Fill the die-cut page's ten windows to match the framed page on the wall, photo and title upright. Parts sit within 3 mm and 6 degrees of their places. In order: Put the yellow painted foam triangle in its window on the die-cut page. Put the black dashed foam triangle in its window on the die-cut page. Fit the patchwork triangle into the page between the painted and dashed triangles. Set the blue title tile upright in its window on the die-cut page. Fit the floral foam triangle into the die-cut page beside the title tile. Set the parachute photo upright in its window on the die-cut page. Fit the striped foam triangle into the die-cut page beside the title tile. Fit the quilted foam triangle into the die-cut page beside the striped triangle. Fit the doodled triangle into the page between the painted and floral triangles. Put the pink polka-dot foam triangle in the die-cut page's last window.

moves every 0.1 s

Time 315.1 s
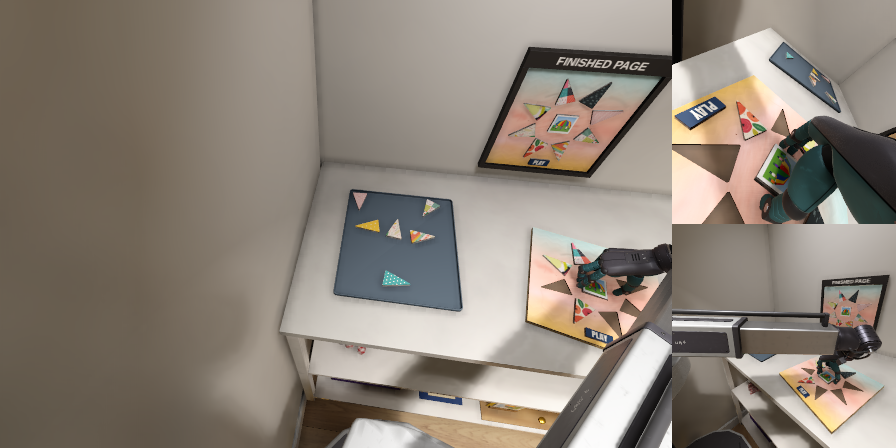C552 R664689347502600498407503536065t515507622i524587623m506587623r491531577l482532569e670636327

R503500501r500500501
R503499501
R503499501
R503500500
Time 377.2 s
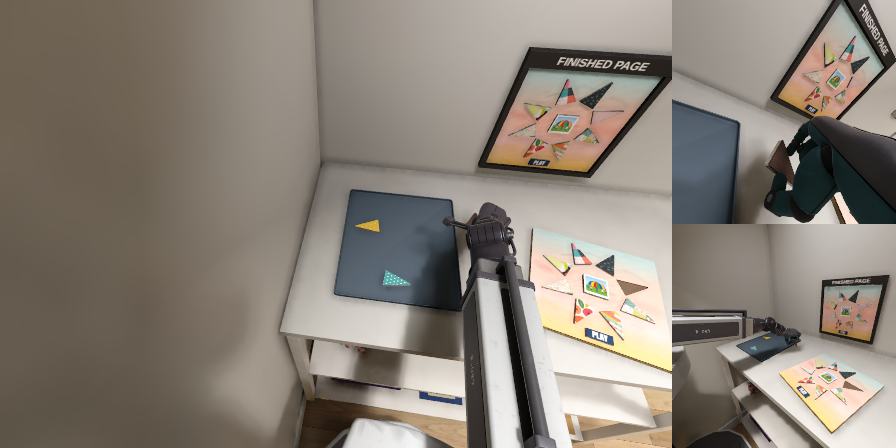C552 R597683390509595531558469576010t518526604i518569605m507532569r492529564l483531557e573640327

R557500475497489493500
R556500476497488493500
R556500476497489492500
R556500476497489492500
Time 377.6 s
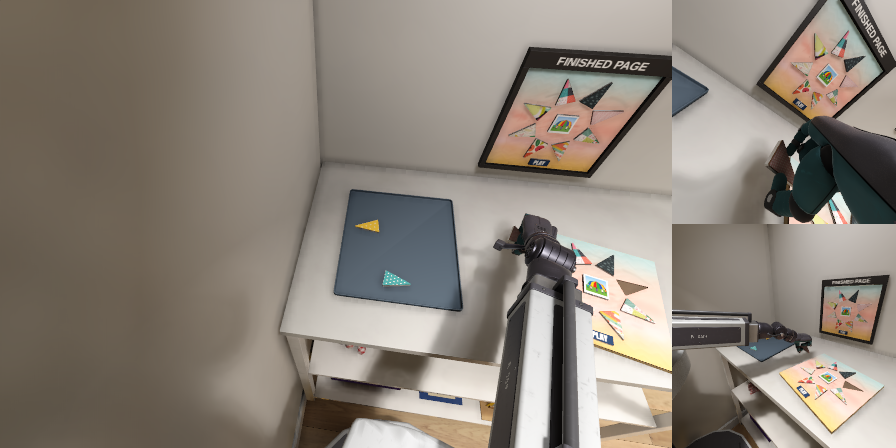C552 R625683377515594529538467586010t518526604i518569605m507532569r492529564l483531557e595640318

R555501476496488493500
R555501476494489493500
R555500477493489492500
R555499477490489491500
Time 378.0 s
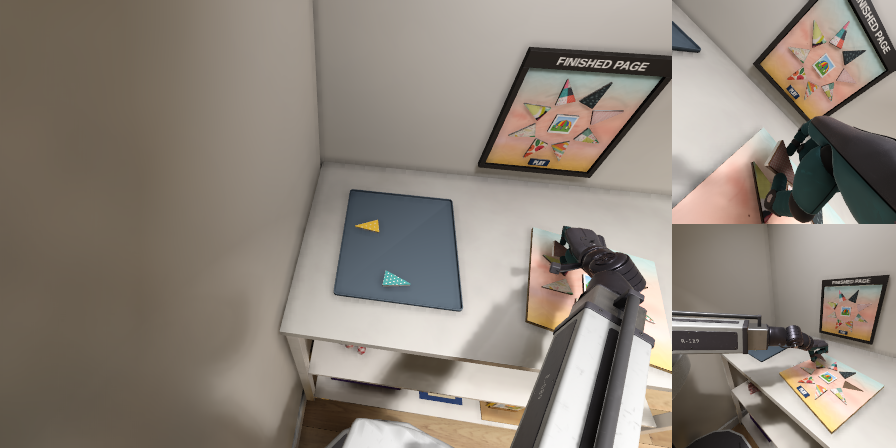C552 R650683367521595524519472594010t518526604i518569605m507532569r492529564l483531557e618639311

R555500477488490490500
R554500476487490490500
R555500476487490491500
R555501476488490491500
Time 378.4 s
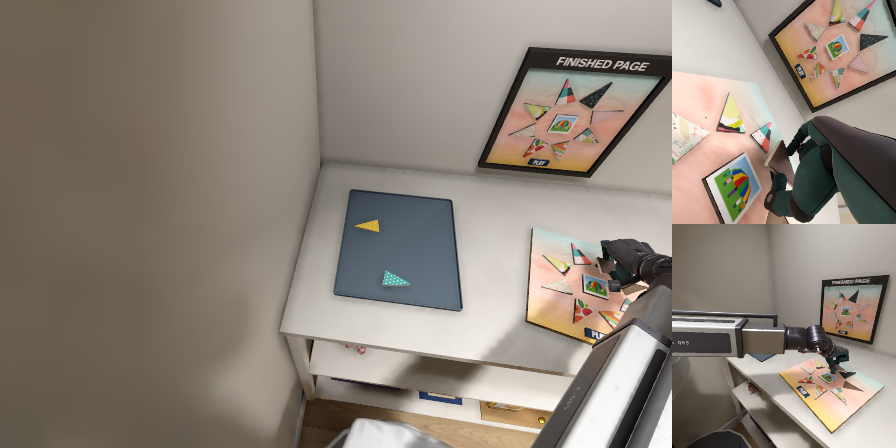C552 R674683355532594510501489599010t518526604i518569605m507532569r492529564l483531557e640635308

R552503478490490491500
R538513484493493494500
R523523491496496496500
R510517496
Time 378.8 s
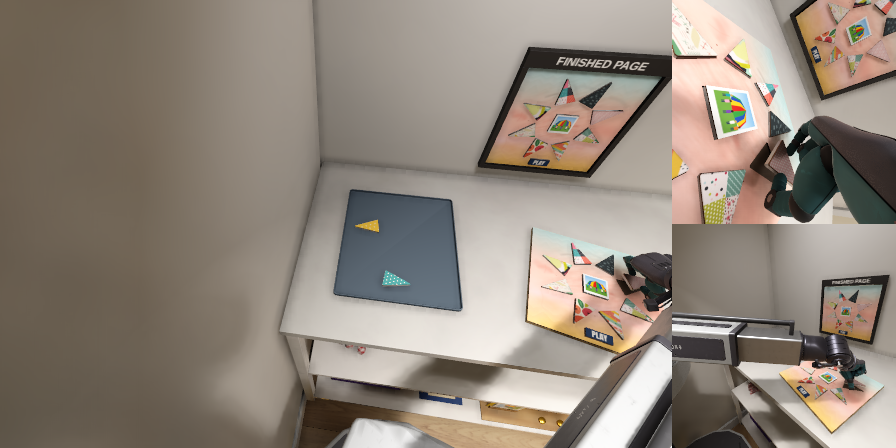C552 R689689349539592505490498600010t518526604i518569605m507532569r492529564l483531557e655638306

R502506499
hold
hold
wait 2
R500500501
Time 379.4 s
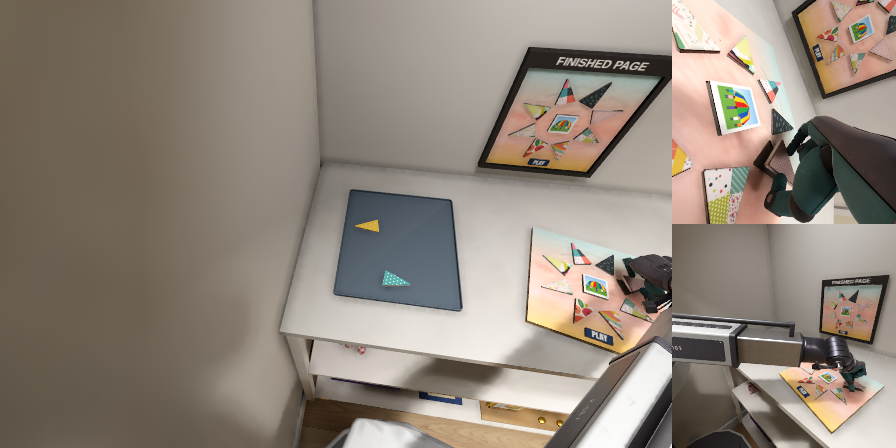C552 R689690349539592505491498600010t518526604i518569605m507532569r492529564l483531557e655640305

R499500501
hold
R500501501
hold
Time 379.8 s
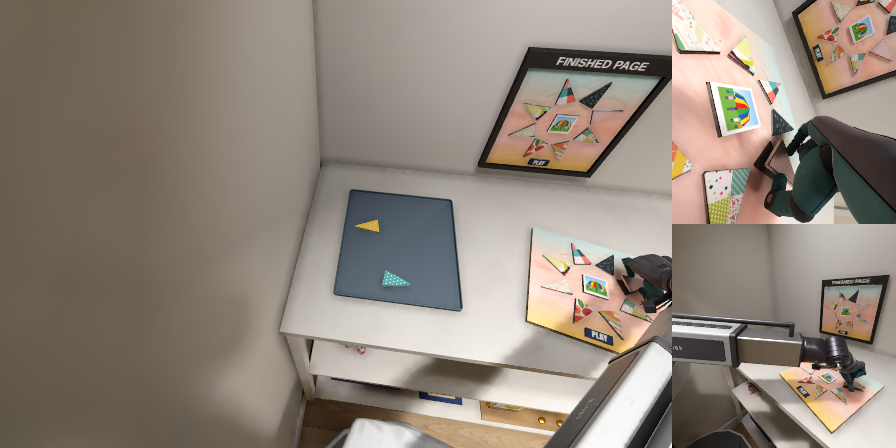C552 R689690349539592505491498600010t518526604i518569605m507532569r492529564l483531557e655640305

hold
R500504501501499500500
R499507501
R500507501
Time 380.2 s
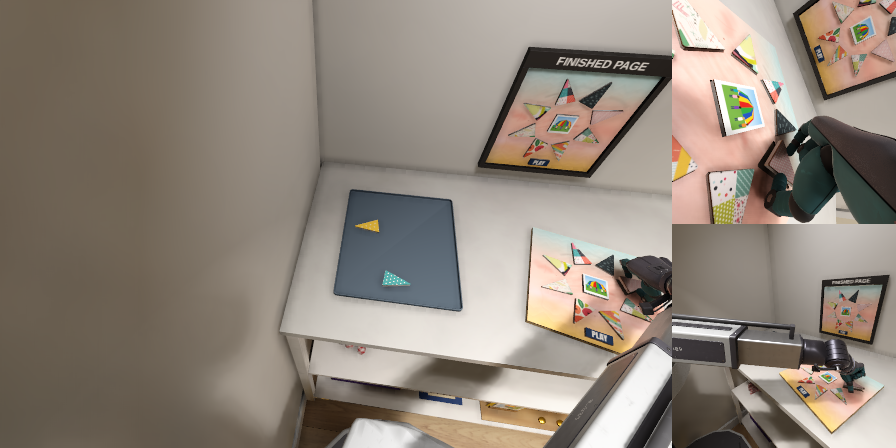C552 R689691349539592506490497599010t518526604i518569605m507532569r492529564l483531557e655641305

R500505501t500504499i501496499
R500503500t500501500i500499500r500500499
Rt500499500i500501500r500500501l500500501
Rr499500500l499500500
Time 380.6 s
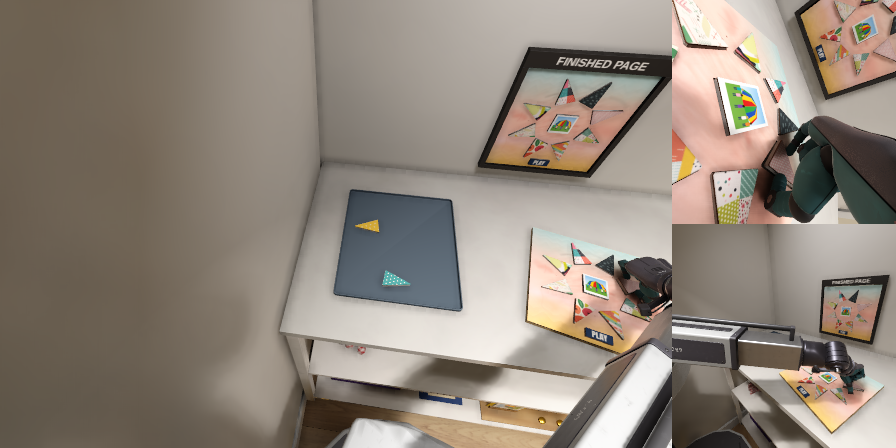C552 R689693349539592506490497599011t517526604i518570605m507532569r492529565l483531557e655642305

Rt500499500i500501500r500500499l501500500
Rt500498500i500501500r500500499l501500500
Rt500497501i500503500l501500500
Rm500500502r500500501l500500502
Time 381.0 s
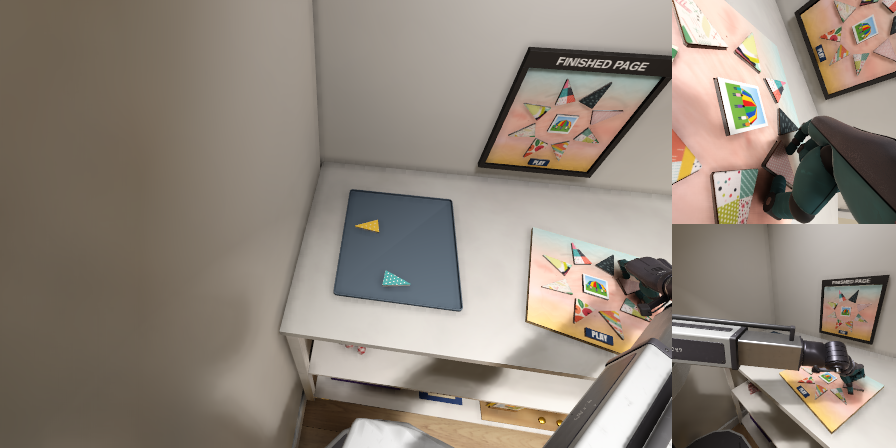C552 R689693349539592506490497599014t517523605i518572605m507532570r492529565l483531556e655642305

Rt499498500i499502500m500501508r500501507l500500506
Rm500501511r500501506l500499507
Rm500502511l500501507
R504500499m499503509r499501503l500500504
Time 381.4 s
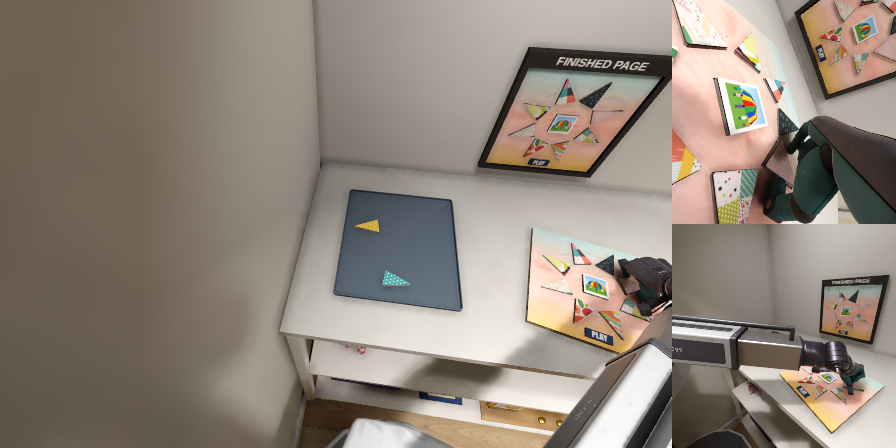C552 R689693349539592506490497599017t517522605i517574605m507534581r492530571l483531564e655642305

R506500497m499503506r499501503
R504500496m500502504r499501503l500501502
R500500496r500501503l500501503
R498501497r500501503
